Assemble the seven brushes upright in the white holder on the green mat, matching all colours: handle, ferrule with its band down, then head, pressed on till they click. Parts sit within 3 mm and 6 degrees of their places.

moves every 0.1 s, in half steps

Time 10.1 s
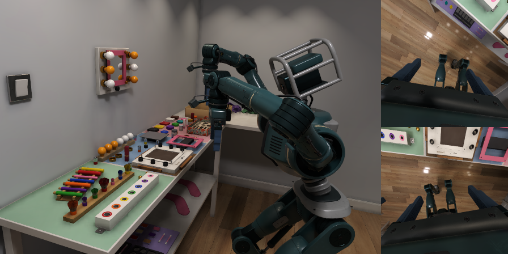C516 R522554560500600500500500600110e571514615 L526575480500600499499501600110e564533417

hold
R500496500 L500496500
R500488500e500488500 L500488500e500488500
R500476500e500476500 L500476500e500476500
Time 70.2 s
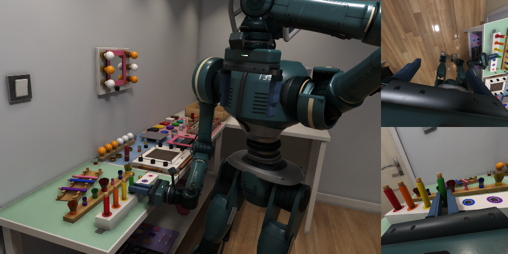C516 R453618481402492516517500599013e521603543 L534527402501600500430501571110e605486384

hold
R498504500
hold
R498504500500500498510
R498504500500500498508
hold
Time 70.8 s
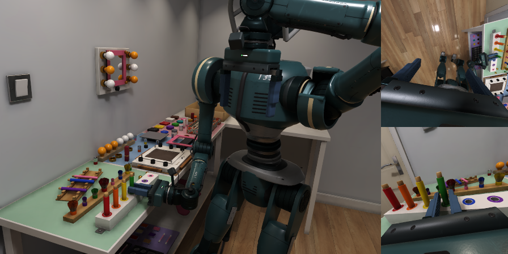C516 R453619481402492516517499599021e521603542 L533527402501600500430501571110e605486384

hold
R502496500
R510484500e492498506
R519470498e483498512
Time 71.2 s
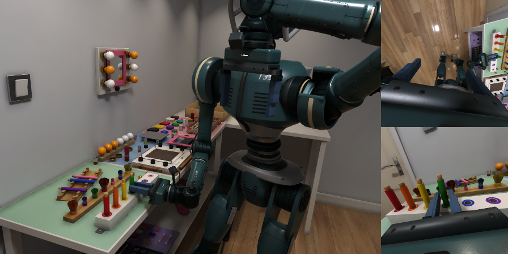C516 R454616481402493516517499599021e521603543 L533527402501600500430501571110e605486384

R524452495498500493500e474496514
R524442495497500485500e481498512
R517442498495500476500e486498509
R506450499495500468500e495500503
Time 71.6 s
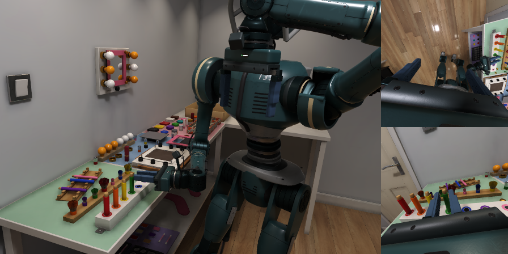C516 R459605480402506517517500599021e517602546 L534527402501600500430501571110e605486384

R495458503494500464500
R484468506493500461500
R465482516494498464500
R443494523494496464500
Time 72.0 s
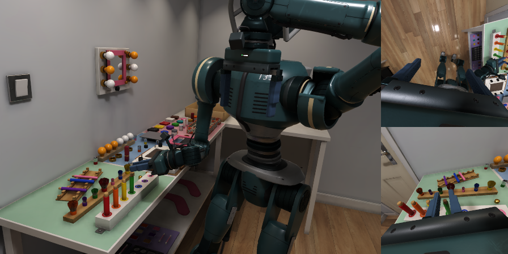C516 R453600483407533515516499599021e517602545 L534527402501600500430501571110e605486384

R427508532494496464500
R415516535495496462500e460492513
R413522539495496462500e452490511
R413522539495496462500e449490506
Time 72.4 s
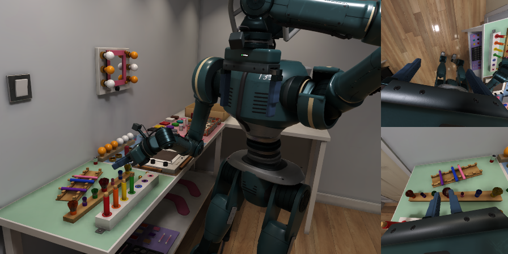C516 R436603491419557511514499599021e509601547 L533527402501600500430501571110e605486384

R419524536495496462500e451490500
R422520533495496462500e446488493
R428518532497496462500e443486488
R433516529496496464500e442484486
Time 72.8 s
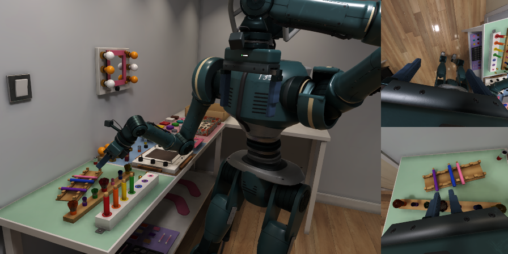C516 R420607498437578508511499599021e498598546 L533527402501600500430501571110e605486384

R436514528494496466500e438478491
R433510531495498468500e433470496
R426504534497498470500e427464495
R426504536497496468500e429460487
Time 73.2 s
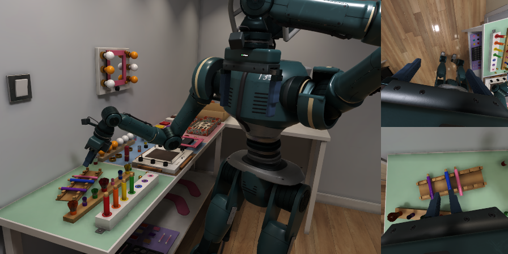C516 R405609505457590504509500600021e484592545 L534527402501600500430501571110e605486384

R444518528498498467500
R470534515498498465500
R488548507498498465500
R493550504498500467500
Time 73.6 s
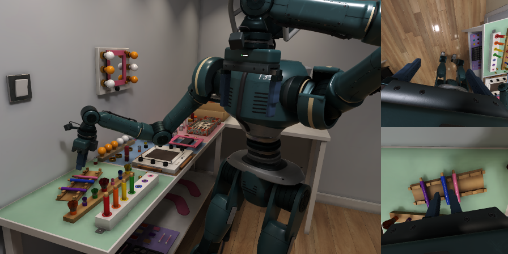C516 R399617508481598501508500600021e474586540 L534527402501600500430501571110e605486384

R498544501498500475500
R500530500498500483500
R502516500500500492500
hold
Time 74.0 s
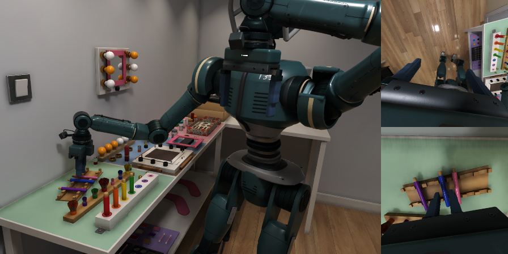C516 R399622509492600501508500600021e470583537 L533527402501600500430501571110e605486384

hold
R500500500500500500500
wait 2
R498510500
R499524498
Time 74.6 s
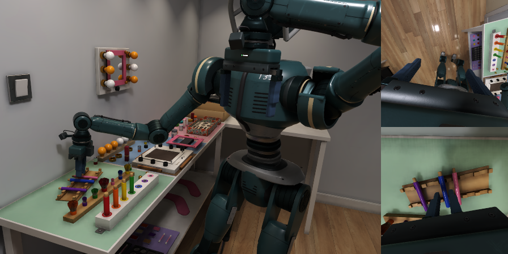C516 R399623508492600501508500600021e470583537 L534527402501600500430501571110e605486384

R500538498
R500542500
R500532500500500502500
R500516500
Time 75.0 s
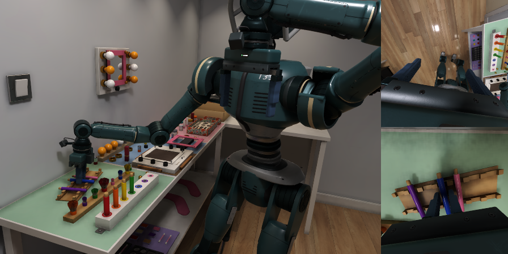C516 R399630508492600500508500600021e472585537 L533527402501600500430501571110e605486384

hold
hold
R500500500500500500479
hold
hold
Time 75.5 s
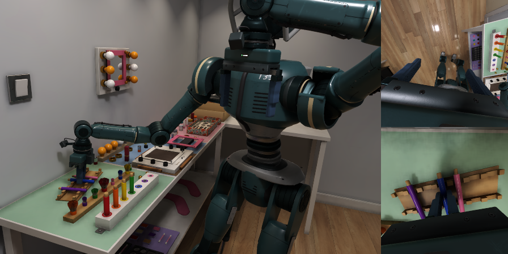C516 R399631508492600500508500600013e472585537 L533527402501600500430501571110e605486384

hold
hold
hold
R500484500501500506500
R500462498501500513500
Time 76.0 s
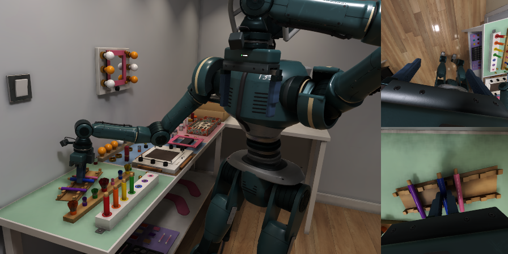C516 R399629508489599501508500600012e472585537 L533527402501600500430501571110e605486384

R502436499501500521500
R504418499501500529500
R511412497502500533500
R520418494504502536500
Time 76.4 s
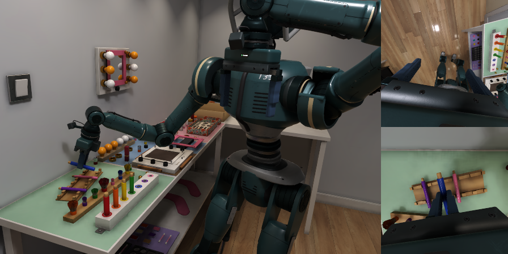C516 R400614508471596502508501600012e476588542 L533527402501600500430501571110e605486384

R529440492506504536500
R535464492506508534500
R540478489506510534500
R546482490506510536500
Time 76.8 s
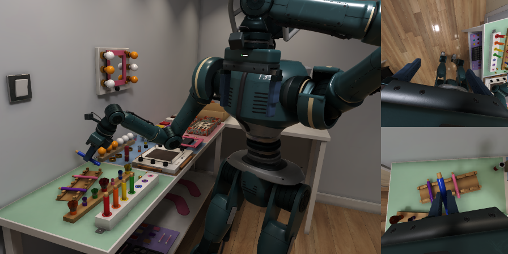C516 R408604505445583509514499599012e485592546 L533527402501600500430501571110e605486384

R550484489506508536500
R550486489506508534500
R550488489506508534500
R550488489506510534500
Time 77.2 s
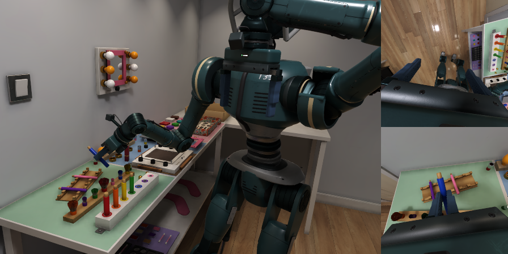C516 R417601503428568515519498598012e496596550 L533527402501600500430501571110e605486384

R550488489506510536500e539510516
R552488488506510536500
R569488486506510534500
R589486480509510533500
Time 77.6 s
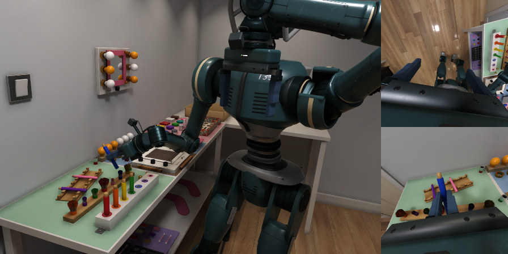C516 R432598500414544523526500596012e505599552 L533527402501600500430501571110e605486384

R600488479511512531500e564516481
R600492477510512533500e579516472
R585506481510512533500e578512476
R565520487511510531500
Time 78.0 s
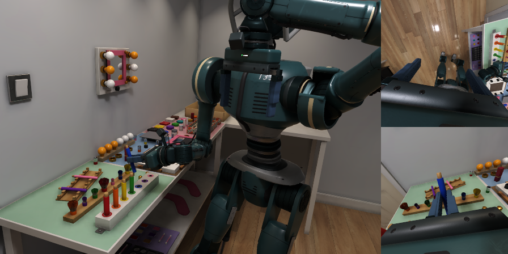C516 R451598495408521533534500594012e520602548 L534527402501600500430501571110e605486384

R537530492508506525500
R513532497506502516500
R502522499
R500508500
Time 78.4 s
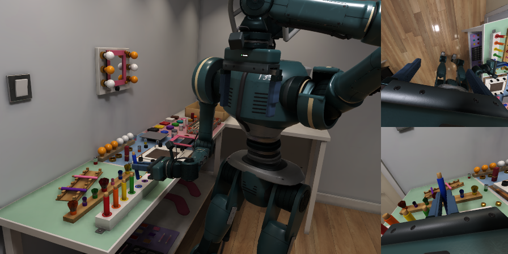C516 R455603494407510535535500594012e523602548 L533527402501600500430501571110e605486384

hold
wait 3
R500500500500500502500
hold
hold
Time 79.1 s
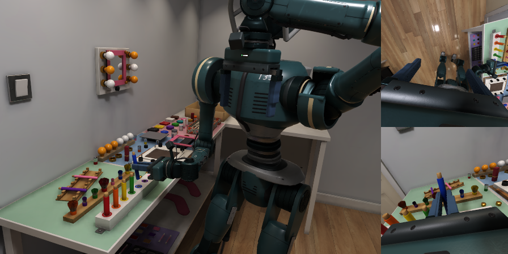C516 R455603494407510535535500594012e523602548 L533527402501600500430501571110e605486384

hold
R507508498503500511500
R514518495509500521500
R515524495510500525500e482500498
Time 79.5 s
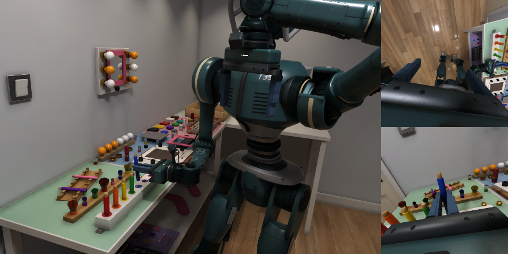C516 R456605494406502535535500594012e522602548 L534527402501600500430501571110e605486384

R514522495509500523500e479500495
R507520498505500514500
R502518499
R500520500500500500500
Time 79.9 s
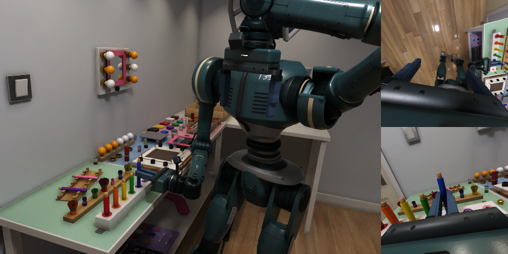C516 R458609493407491535535499594012e520602547 L533527402501600500430501571110e605486384

R500520500
R500514500
hold
hold
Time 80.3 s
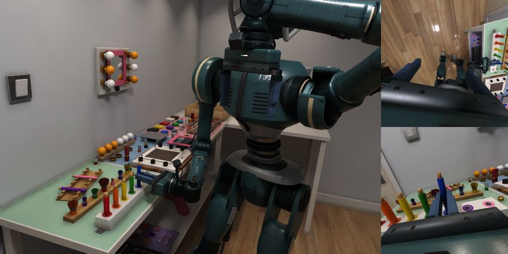C516 R458612493407491535535499594012e520602546 L533527402501600500430501571110e605486384

hold
R500518500
R500534500
R500534500
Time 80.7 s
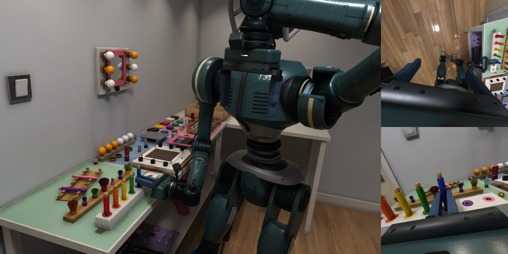C516 R458616493407490535535499594012e520602545 L533527402501600500430501571110e605486384

R500520500
R500510500
R500502500500500500510
R500502500500500500508
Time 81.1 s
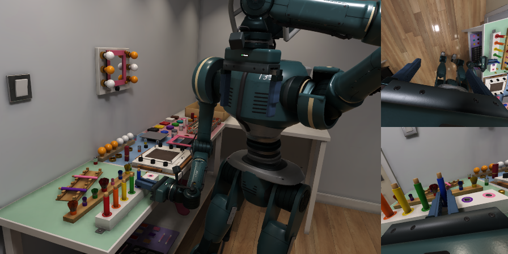C516 R458618493407490535535500594013e520602545 L534527402501600500430501571110e605486384

hold
hold
R502496499
R509484496e489500503
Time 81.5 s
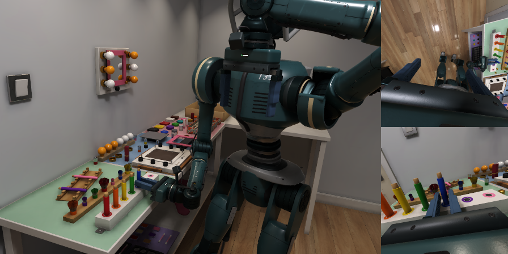C516 R458618493407491535535500594020e520602545 L534527402501600500430501571110e605486384

R518468494500500498500e478498507
R522448493498500493500e475498510
R523434491495500486500e480498507
R516428494491500477500e486498505
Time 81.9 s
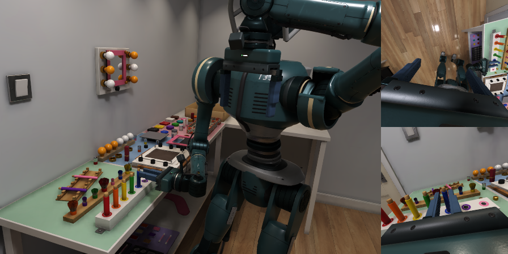C516 R462607491406498535535500594020e516602546 L533527402501600500430501571110e605486384

R505428497489500471500
R494438501488500466500
R484450498488498464500e517504479
R468470496488496464500e525506475
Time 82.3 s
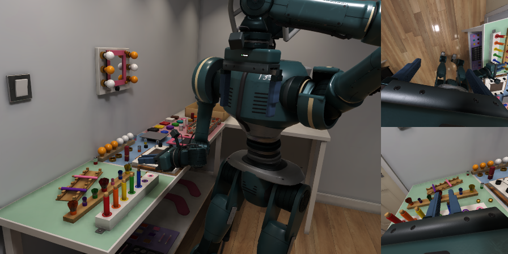C516 R461596491408521534535499594020e517602545 L533527402501600500430501571110e605486384

R453488497490494465500e527506472
R437506497490492467500e526504467
R429518497490490467500e520504460
R425526496490490465500e495502460
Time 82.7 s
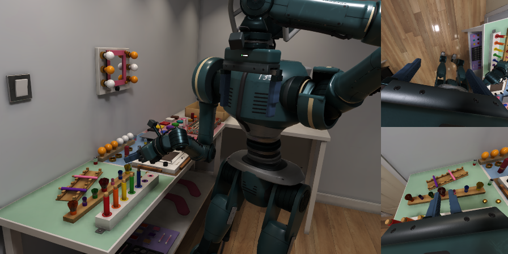C516 R449596491416547527530498595020e522603538 L534527402501600500430501571110e605486384

R423526496490490465500
R423524496490490465500
R429524495492490465500
R433522494492490465500
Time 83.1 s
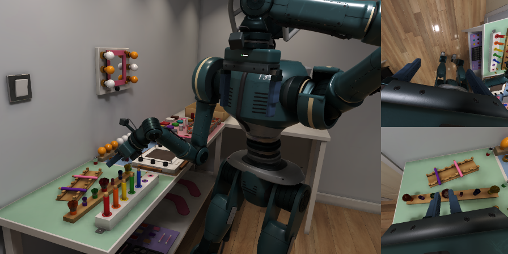C516 R433601490429568518523498597020e513603529 L533527402501600500430501571110e605486384

R437518495490490465500
R435516497490492465500
R427516497493492468500
R412514497495490470500
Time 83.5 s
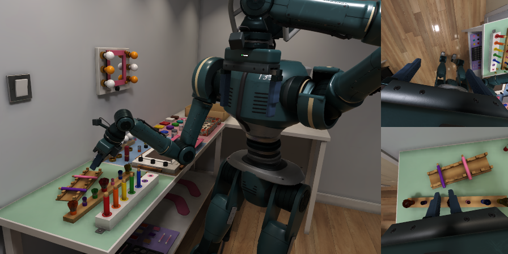C516 R417606490450586509516499599020e499599521 L534527402501600500430501571110e605486384

R405514500495488470500
R411520501495490468500
R428528501496490466500
R452536501496494464500
